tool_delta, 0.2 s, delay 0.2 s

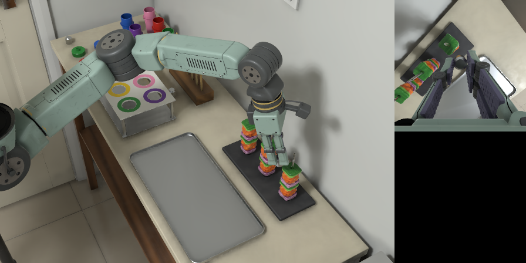R 179 860 802, 24 97 -7, -27 0 -96, 21. Base. Camera 1049, 0 70 71, 100 1 0

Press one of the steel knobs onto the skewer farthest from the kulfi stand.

R516474485500499500491 B500500500
